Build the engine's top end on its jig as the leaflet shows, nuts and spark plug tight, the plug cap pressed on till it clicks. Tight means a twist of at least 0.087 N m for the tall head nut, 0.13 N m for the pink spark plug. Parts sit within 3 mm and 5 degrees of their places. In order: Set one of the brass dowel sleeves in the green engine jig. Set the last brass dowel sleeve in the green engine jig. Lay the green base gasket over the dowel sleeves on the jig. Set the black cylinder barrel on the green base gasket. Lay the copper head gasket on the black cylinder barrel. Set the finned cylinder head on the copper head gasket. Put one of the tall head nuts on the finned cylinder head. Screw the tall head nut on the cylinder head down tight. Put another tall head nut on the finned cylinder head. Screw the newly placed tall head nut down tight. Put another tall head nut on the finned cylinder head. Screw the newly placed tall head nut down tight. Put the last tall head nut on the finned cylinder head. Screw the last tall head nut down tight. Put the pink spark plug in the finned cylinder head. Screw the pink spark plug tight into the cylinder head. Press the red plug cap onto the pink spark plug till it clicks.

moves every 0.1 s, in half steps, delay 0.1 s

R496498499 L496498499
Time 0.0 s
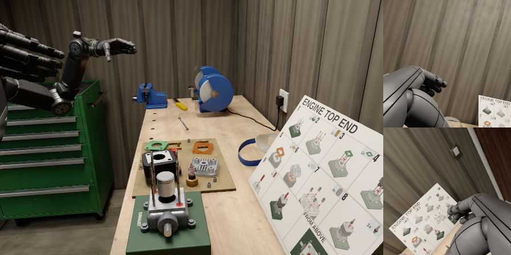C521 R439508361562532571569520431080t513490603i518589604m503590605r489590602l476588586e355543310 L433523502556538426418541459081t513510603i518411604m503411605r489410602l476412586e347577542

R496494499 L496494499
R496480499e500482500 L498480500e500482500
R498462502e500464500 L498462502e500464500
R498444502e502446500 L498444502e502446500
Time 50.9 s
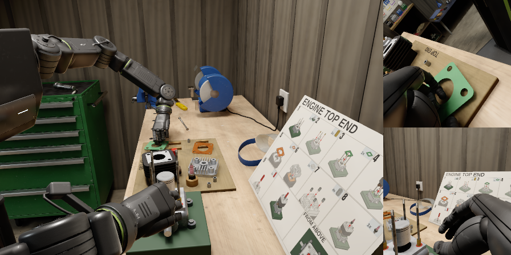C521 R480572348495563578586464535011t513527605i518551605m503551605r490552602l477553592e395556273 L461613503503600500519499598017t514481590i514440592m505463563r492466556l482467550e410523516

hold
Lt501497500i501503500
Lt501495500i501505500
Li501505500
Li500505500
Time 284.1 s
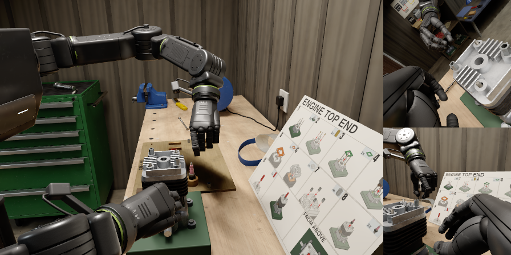C521 R480572347495563578586464535011t513527605i518551605m503551605r490552602l477553592e395555273 L502573393499600500509500600012t515478591i514443591m505463562r491466555l482467549e461517474

L531588592500482498500e483540535
L516590595500482498500
L503592596500480500500
L496590593500480500500
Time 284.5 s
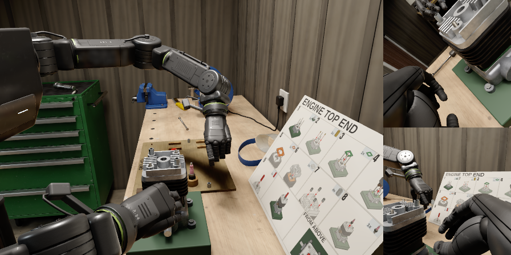C521 R480572348495563578586464535011t513527605i518551605m503551605r490552602l477553592e395555273 L508587408500600500499500600012t515478591i514443591m505463562r491466555l482467549e457524481

L493576578500484500500
L492558560500488498500
L495532534
L497514516
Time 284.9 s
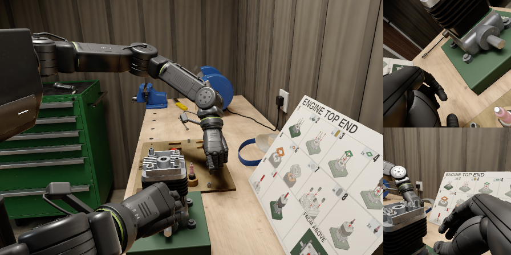C521 R480572348495563578586464535011t513527605i518551605m503551605r490552602l477553592e395555273 L507600421500600500490500599012t515478591i514443591m505463562r491466555l482467549e452529487

hold
hold
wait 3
L498498498
hold
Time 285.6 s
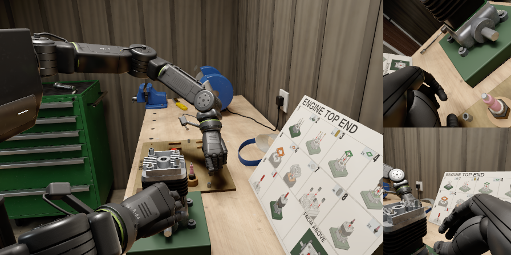C521 R480572348495563578586464535011t513527605i518551605m503551605r490552602l477553592e395555273 L507601422500600500489500599012t515478591i514443591m505463562r491466555l482467549e452529487

hold
hold
hold
L496520499
L496542499e507518485
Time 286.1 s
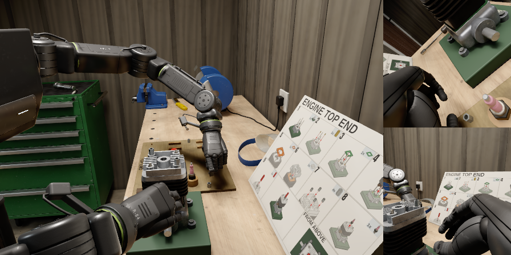C521 R480572348495563578586464535011t513527605i518551605m503551605r490552602l477553592e395555273 L507601422500600500489500599012t515478591i514443591m505463562r491466555l482467549e452529487

L496554501
L498552502
L498540502
L498528500
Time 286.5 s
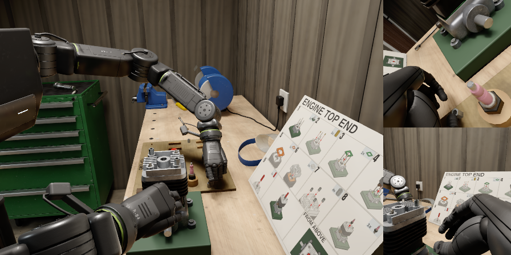C521 R480572348495563578586464535011t513527605i518551605m503551605r490552602l477553592e395555273 L507610422500600500489500599012t515478591i514443591m505463562r491466555l482467549e453533484

L498514500
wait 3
L498500502
L498502502
L498506502
